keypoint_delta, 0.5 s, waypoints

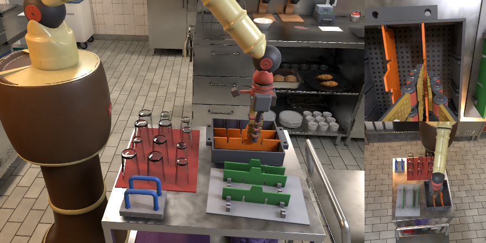R 248 626 883, 0 100 0, -7 0 -100, 3. Base. Camera 699, 0 54 84, 100 0 0

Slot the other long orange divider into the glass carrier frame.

R500508501500499494501499503
